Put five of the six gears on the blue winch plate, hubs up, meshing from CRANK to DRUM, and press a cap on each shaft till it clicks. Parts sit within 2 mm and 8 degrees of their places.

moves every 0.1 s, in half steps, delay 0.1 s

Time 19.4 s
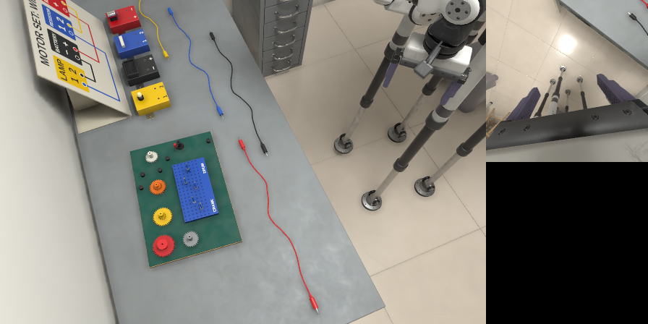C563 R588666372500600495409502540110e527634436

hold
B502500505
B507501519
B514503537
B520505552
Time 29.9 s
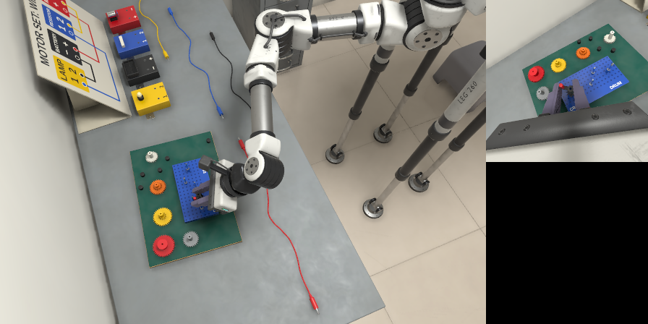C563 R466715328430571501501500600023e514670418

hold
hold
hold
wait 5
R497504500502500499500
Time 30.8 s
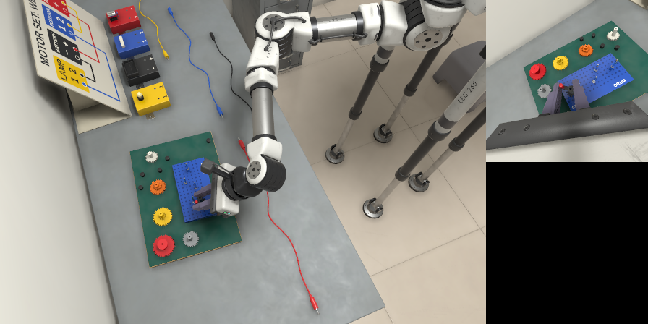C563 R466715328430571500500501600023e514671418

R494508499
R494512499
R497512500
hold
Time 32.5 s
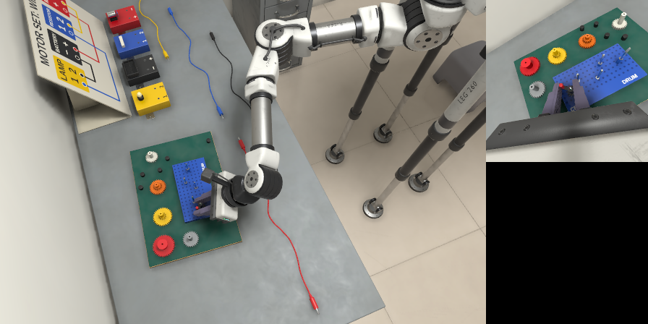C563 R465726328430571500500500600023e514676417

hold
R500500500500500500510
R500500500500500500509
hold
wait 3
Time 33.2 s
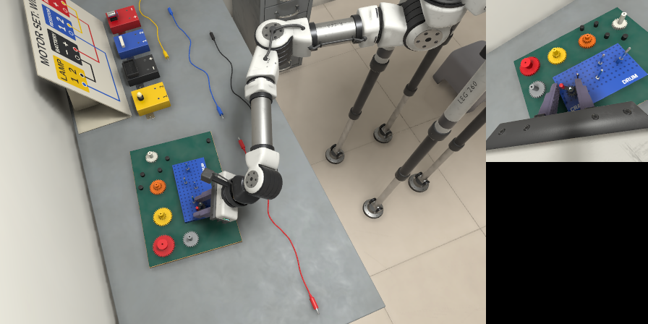C563 R465726328430571500500500600032e514676417

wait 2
R500484500
R498466501
R487458516500496500500
R471462535500490500500
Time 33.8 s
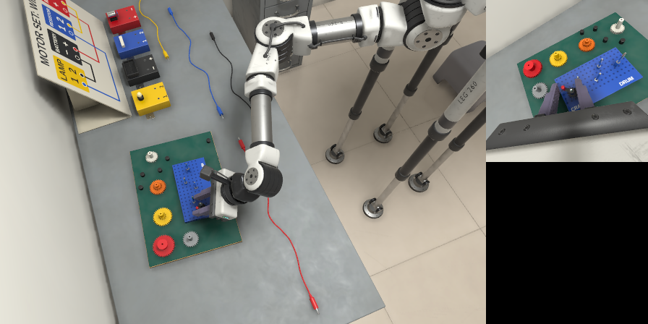C563 R464720329430571499499500600032e514673419

R450476557500484500500
R439490573498480501500
R433498579498478501500
R433500579500478500500
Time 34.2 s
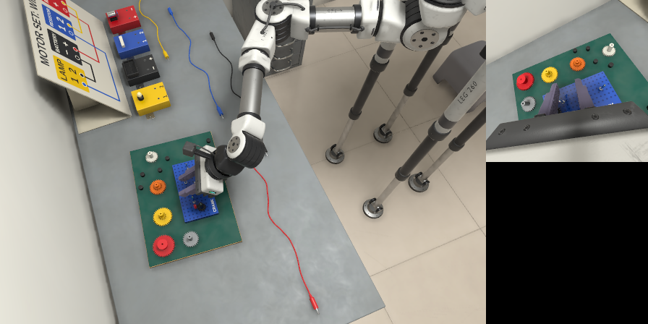C563 R452717343430571490486500599032e514671436

R435502578500478500500e517496583
R436500579500476500500e521492581
R435500581498476501500
R437502577498478501500
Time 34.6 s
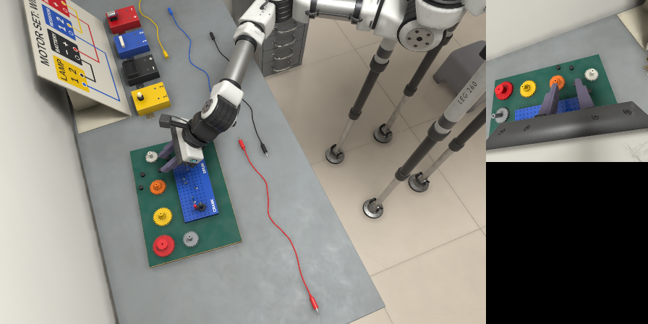C563 R439717359433571478469500595032e518670453

R453512558500484500500
R471522535500490500500
R487526516
R496522505500498500493
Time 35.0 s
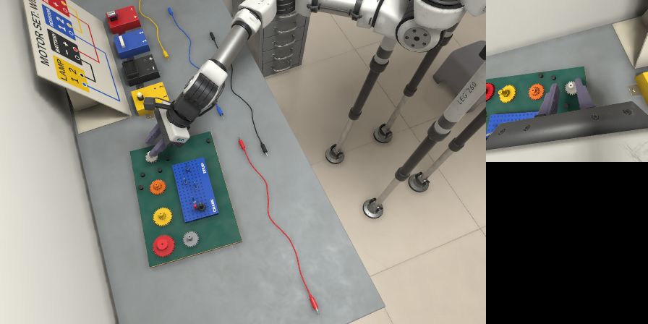C563 R431721368435571473461500592032e521673459

R500514500
hold
R500502500
hold
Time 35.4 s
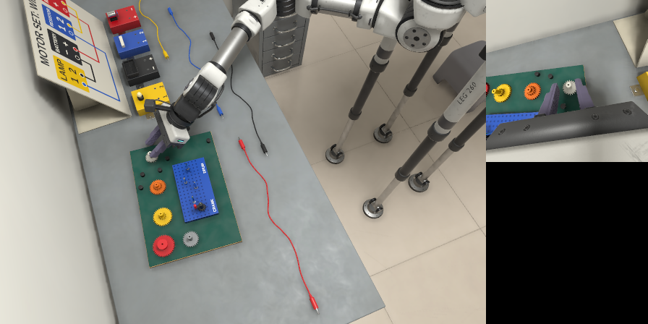C563 R431723368435570472461500592024e521674459

hold
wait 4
R489510495
R479520495
R484526494
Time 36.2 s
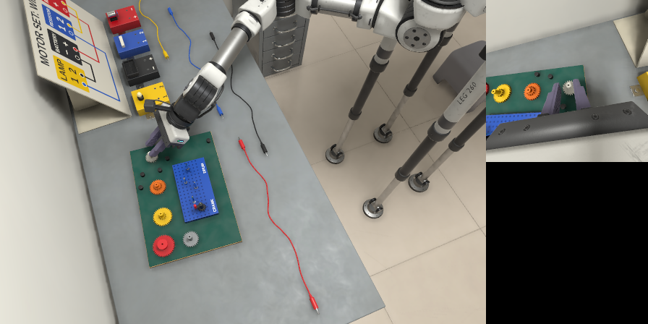C563 R430724368435571472461500592025e520675457

R492522499501500502476
R499514498
R500508500
hold
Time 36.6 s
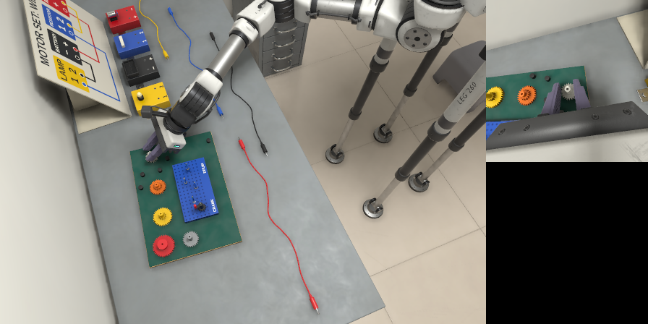C563 R428728367434570473461500592025e520677456

hold
hold
hold
hold
R502486499
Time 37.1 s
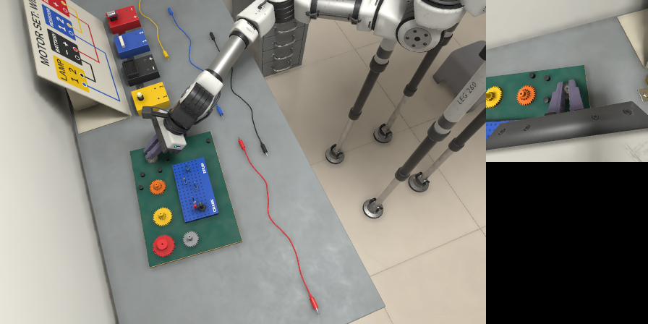C563 R428728367434570473461499592010e520677456

R503470498
R511452487500496500500
R523444474500492500500e497466500
R544446452500488500500e497466495
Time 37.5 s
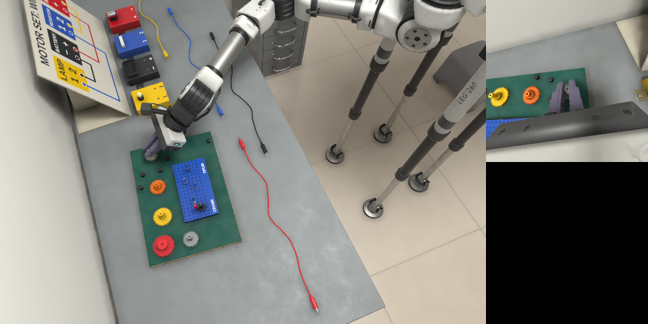C563 R430721365435570471459499591010e520672456

R560458433500482500500e494472492
R571476420500478500500e494484485
R574490418500478500500e492494481
R576492417500478500500
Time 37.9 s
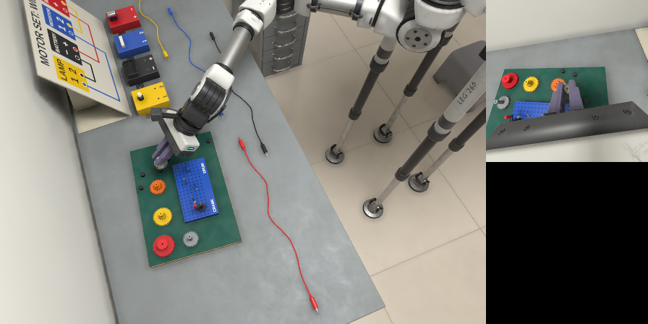C563 R443713351439570463448499585010e518668453

R575504420500478497500
R560500433499480498500
R546504448500486500500
R530506466500490500500
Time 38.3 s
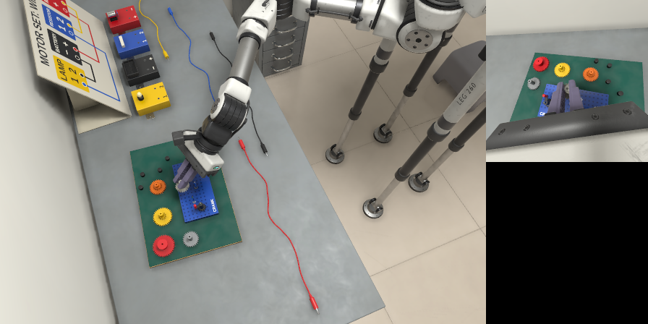C563 R457714336445570455436499577010e517668448

R521508478500494500500
R510506490
hold
R498502501
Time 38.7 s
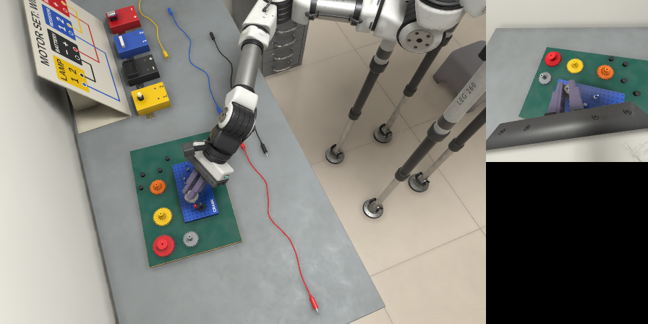C563 R461715332447571453433499574010e516669446

hold
hold
hold
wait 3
R501502502499502498500
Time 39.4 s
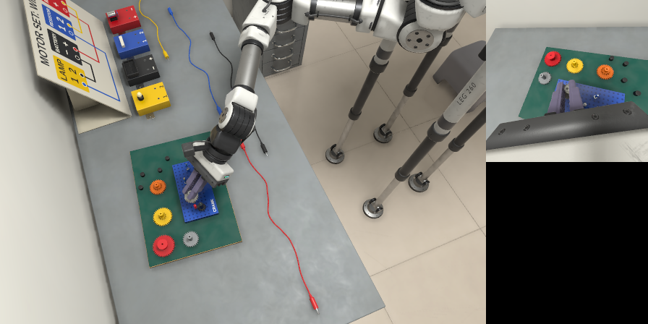C563 R461715332447571453433499575010e516669447

R501504502498506497500
R501508502
R502510499
R500508500
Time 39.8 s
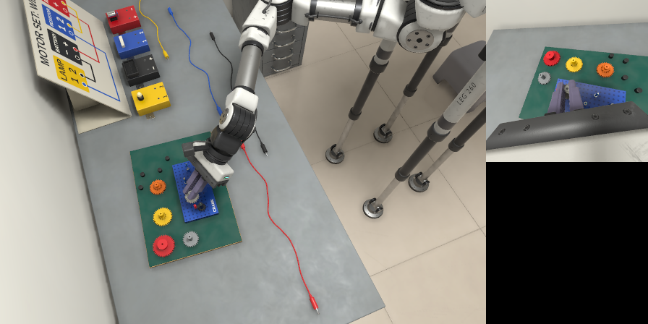C563 R461716332446571454435501576010e516670447

R500506500
hold
hold
R502510499
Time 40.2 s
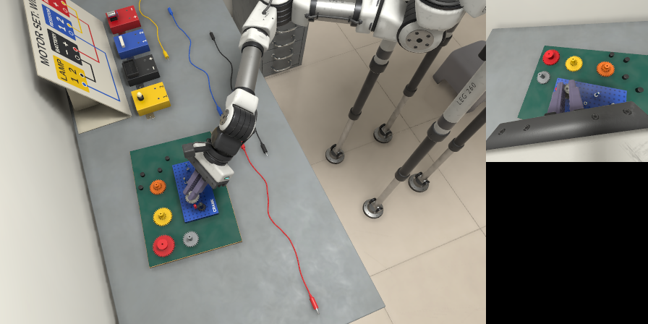C563 R461717332447571454435501576010e516671447

R502522499
R500528500
R500528500
R500524500
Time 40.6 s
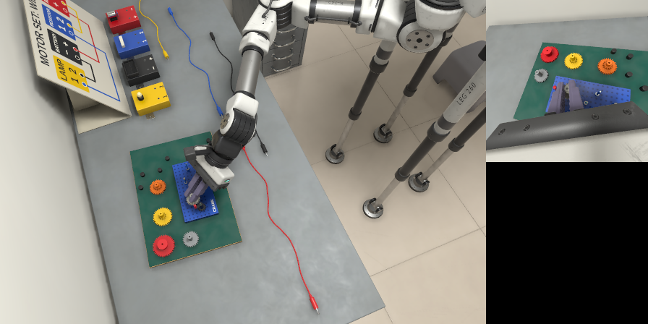C563 R461722332447571454435501576010e516674446

R500518500
R500512500
R500512500
hold
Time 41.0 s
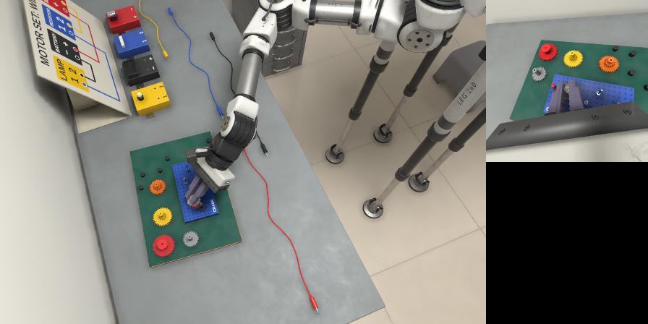C563 R461724332446570453435501576010e517675447

hold
R500506500
R500502500
R502502499502494499500
R502502499500490500500
R502502499500486500500
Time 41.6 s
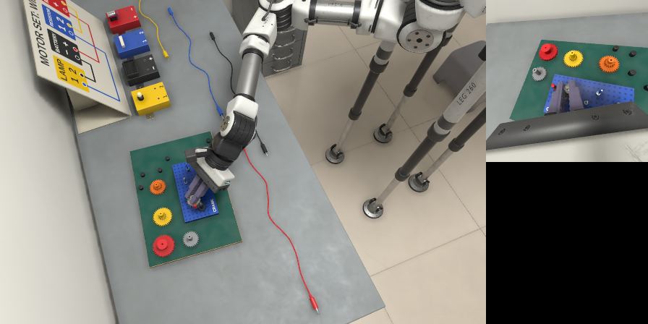C563 R461724332448571452433501575010e517675447

R502504499500486500500
R502506499
R502508499
hold
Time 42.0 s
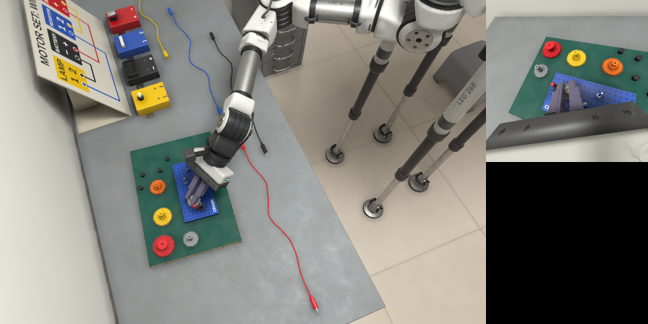C563 R461724332451570449428501570010e517675448

hold
hold
R500502500502500499510
R500502500502500499509
hold
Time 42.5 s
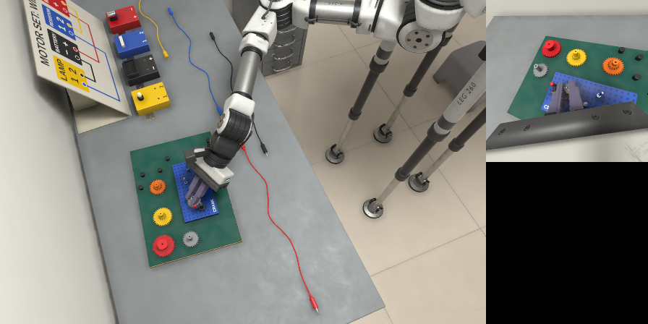C563 R461725332451571449428500570010e517675448

hold
hold
hold
R500498500
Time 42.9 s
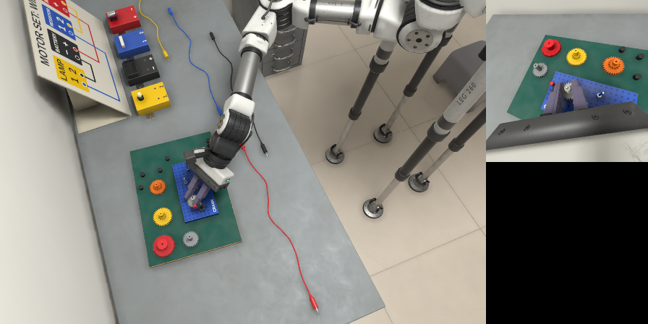C563 R461725332451571449428501570019e517675448

hold
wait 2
R496482498
R489466495502504499500
R472462488504514495500
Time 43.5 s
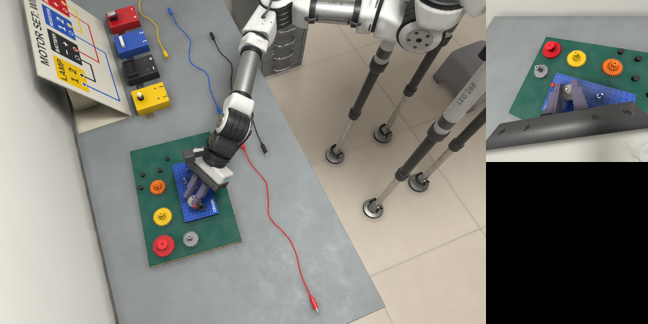C563 R460721332451571450429501570019e517673447

R457470481506524491500e484468440
R445486475507532490500
R441500476509534491500
R448512478509528491500
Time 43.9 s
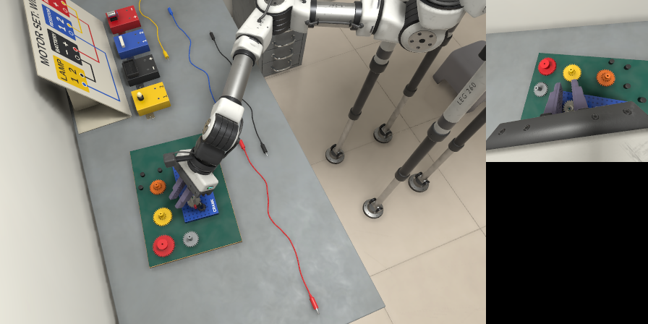C563 R450718327447577464445501583019e514668432

R461520483508522494500
R479524491505514497500
R489522495502508499506
R496514501
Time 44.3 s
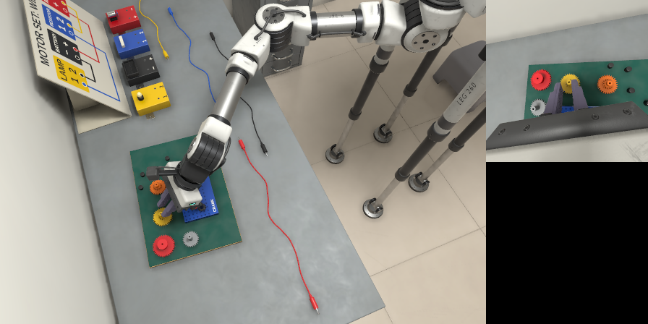C563 R444722324446580473455500589019e513670422

R500508500
hold
hold
hold
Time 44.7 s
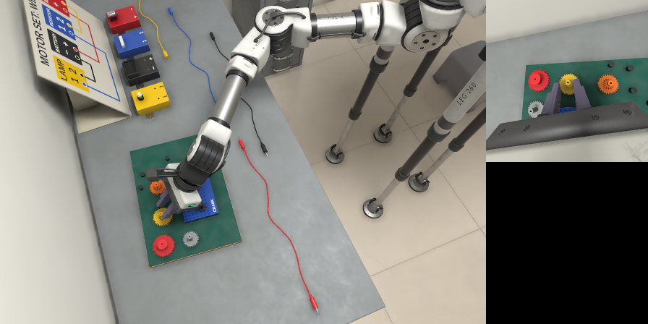C563 R444723324446580473455500589025e513670422

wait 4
R495500496500500503500
R489504495496500505500
R484514494496500508500
R481522494495500511500
R488522494
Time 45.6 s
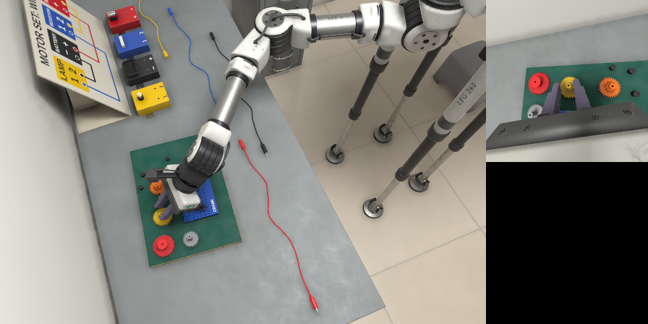C563 R441725323443577471455500589025e513672422

R496516498
hold
hold
R500500500500500500476
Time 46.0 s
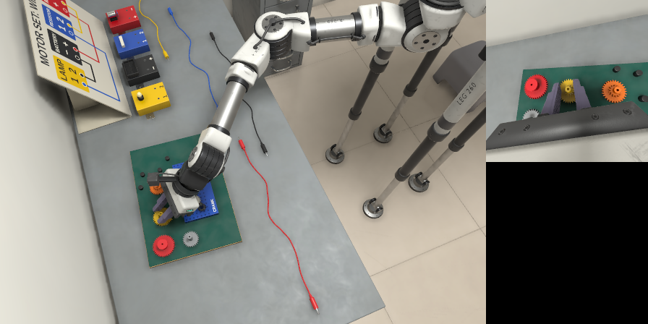C563 R441727323441575470455500589025e514674421

R500502500
hold
hold
hold
hold
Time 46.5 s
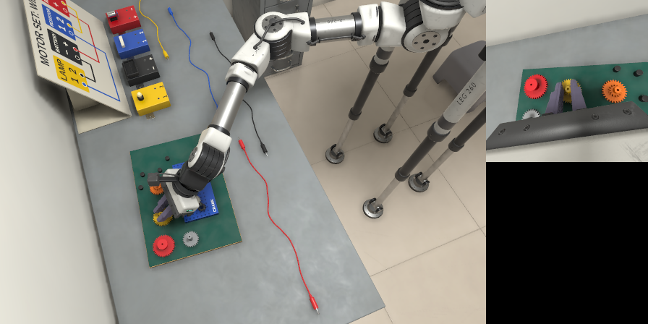C563 R441728323441575470455500589011e514674421

hold
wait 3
R500488500
R501474502
R506456508
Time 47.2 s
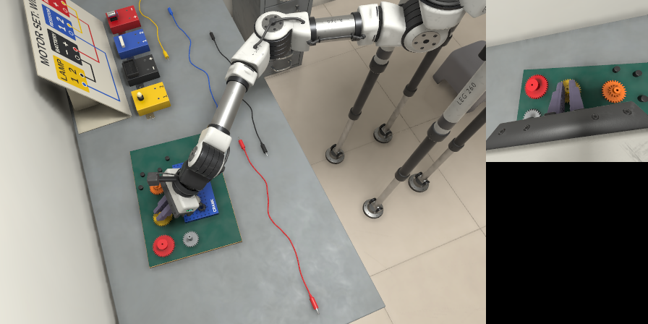C563 R441725323441575470455500589010e513673422

R513444515
R532442531500498500500
R551452547
R564472560500496500500
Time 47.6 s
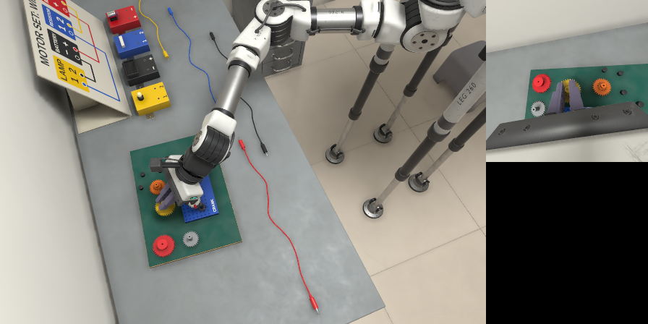C563 R447714329441575470454500589010e514666431

R566488561502496499500
R557498553502496499500e513488567
R543504540e511490546
R530508528502498499500
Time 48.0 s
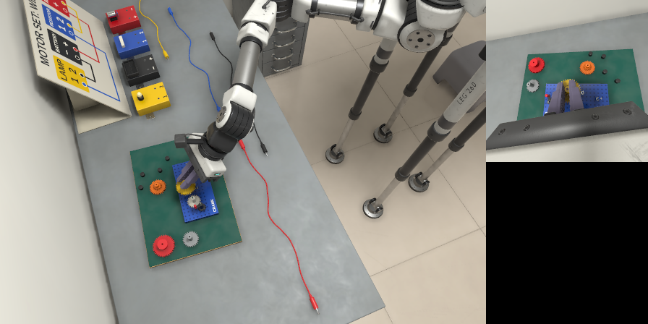C563 R459713340442575469452499588010e516664446

R519510516
R507506507
R504504502
hold
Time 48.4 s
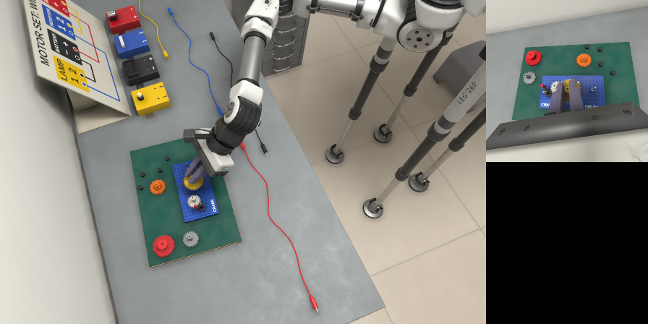C563 R462714343442576469451498587010e517664448

R500502500
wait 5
R500502500500498500500
R500506500498496501500
R500512500
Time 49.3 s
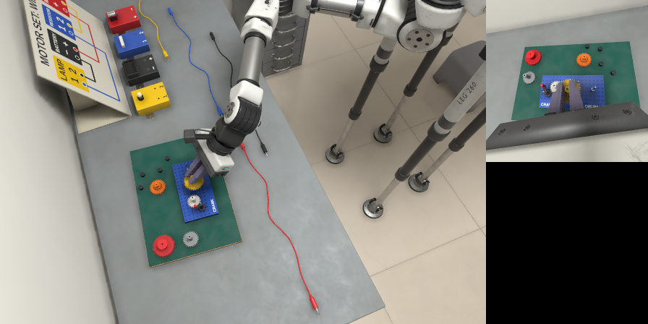C563 R462715343442576469451498587010e517665449

R500512500
R500508500
hold
hold
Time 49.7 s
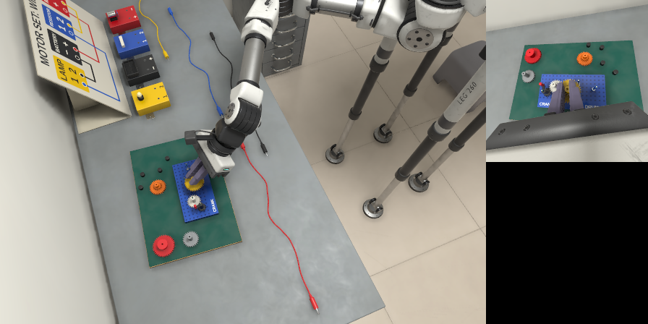C563 R462717343442575468450499587010e517666449

hold
R500510500
R500520500
R500528500
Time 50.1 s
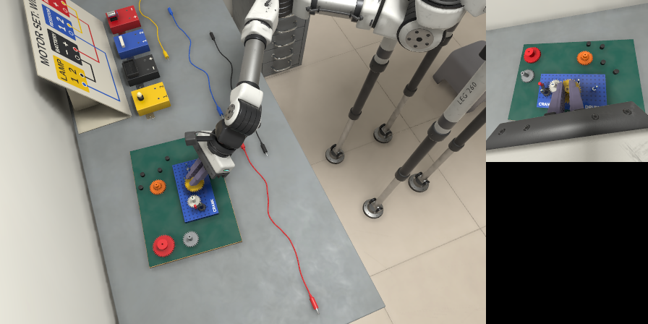C563 R462719343442575468450499587010e517667449

R500528500
R502526499
R502518499
R500510500
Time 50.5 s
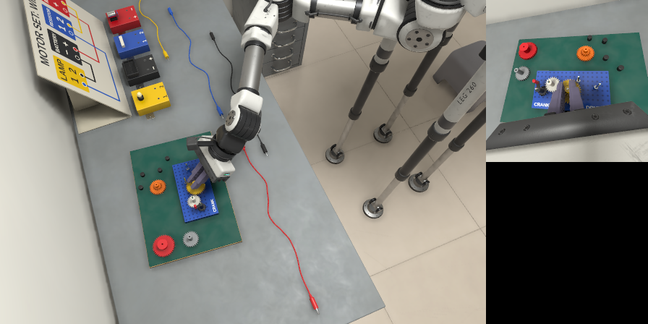C563 R462724343442575468450499587010e517670449

R500508500
hold
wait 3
R500502500502500499510
R500502500502500499509
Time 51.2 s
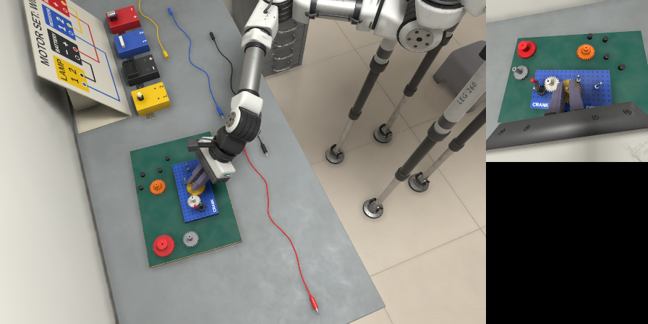C563 R462725343442575468450499587010e517670449

hold
hold
hold
hold
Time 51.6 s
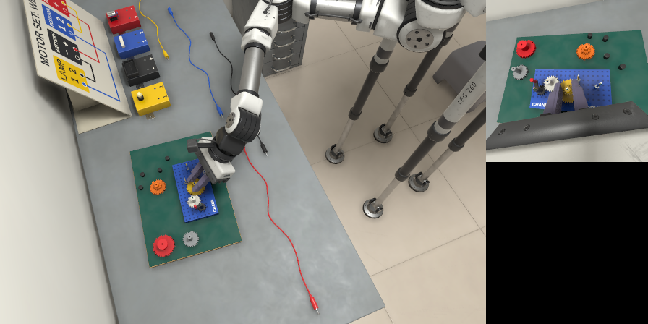C563 R462725343443575468450498587019e517670448

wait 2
R499480498
R493464500
R468462503500500497500
R438472510501500494500
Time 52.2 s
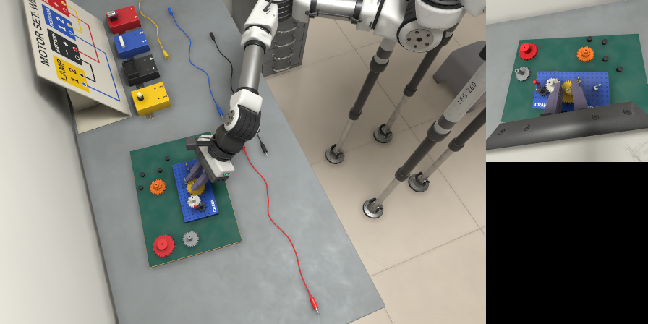C563 R461720343443576468450498587019e517667448

R412486511503500493500
R403498512503498493500
R424518510501498494500
R451534507500500497500
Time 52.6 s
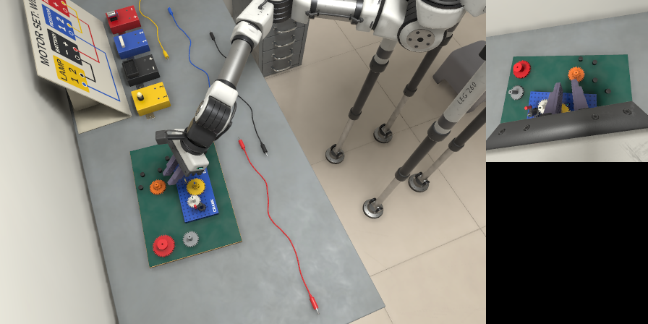C563 R442718345447579469449500586019e515667442

R478536503
R493526500500500500505
R500514500
R500508500
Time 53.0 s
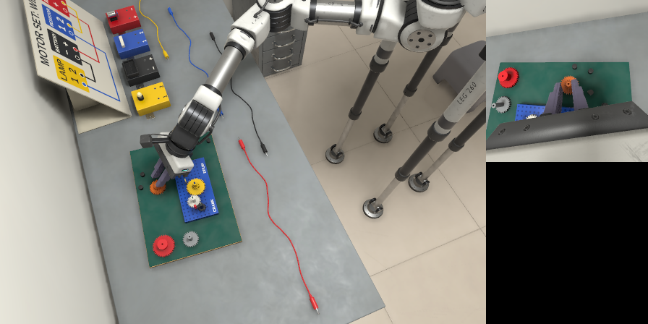C563 R438724345448579469449500586019e515671441

hold
hold
hold
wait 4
R492504496498500504500
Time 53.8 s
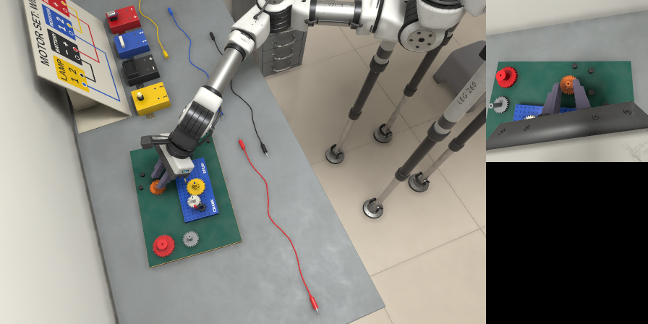C563 R438725345447579469449500586024e515671441

R485508493496500508500
R485514493496500508500
R489516495497500507476
R495514496498500504500
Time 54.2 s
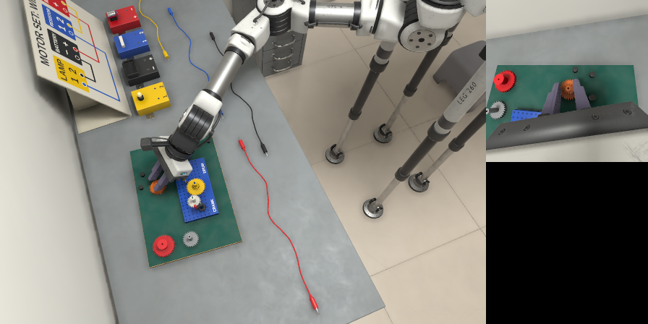C563 R435727344444576467449500586024e515673440

R497508500
hold
hold
hold
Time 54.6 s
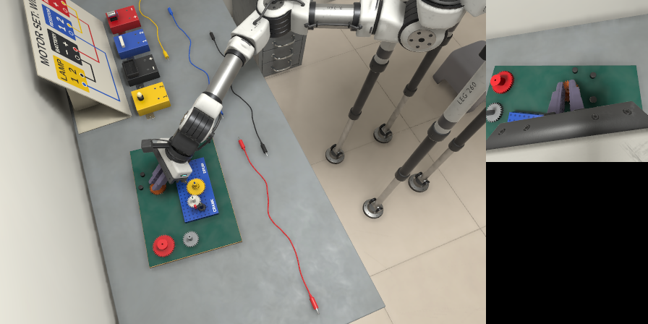C563 R435728344443575467449500586010e515674440

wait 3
R500488500
R503472500
R508452501500502500500
R520440503500504500500e499460513
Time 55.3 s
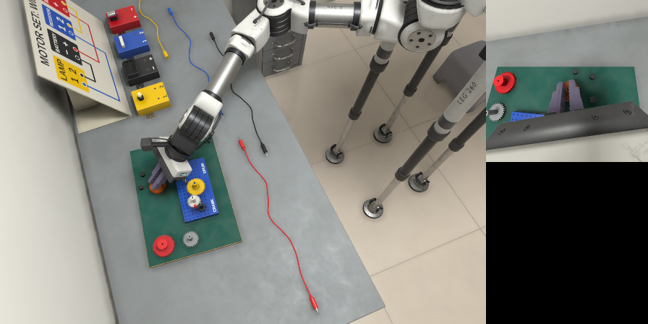C563 R435724344443575467449500586010e515671441

R547442504500506500500
R572456505500508500500
R574474504500508500500
R562494505502506499500
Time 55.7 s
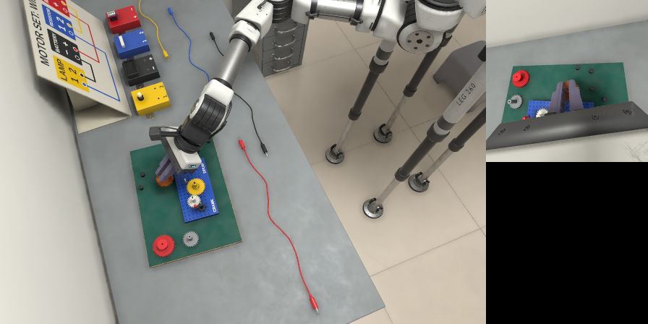C563 R447714345441575469454500589010e516664447

R541506503502504499500
R526510502
R513508501500502500500
R503506500
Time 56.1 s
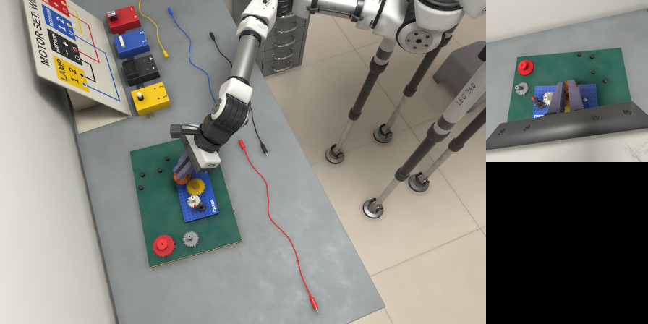C563 R455715346441575471456499590010e517664448

hold
hold
hold
hold
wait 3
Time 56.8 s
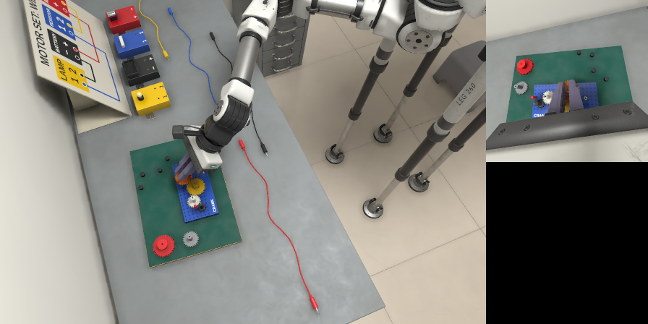C563 R455715346441575472456499590010e517665448

R500502500499500498500
R500504500
R501510502
R501512502
R500508500
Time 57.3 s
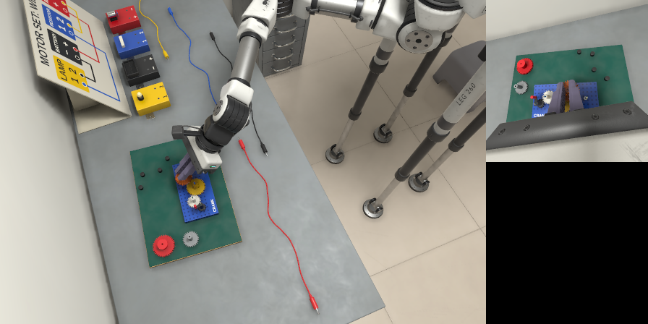C563 R455717346441576471456500590010e517666448

hold
hold
R502508499
R502516499
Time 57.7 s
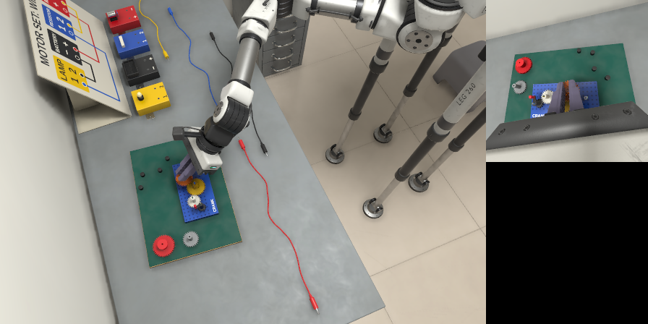C563 R455718346441575471456500590010e517666448

R500522500
R500522500
R500520500
R502514499
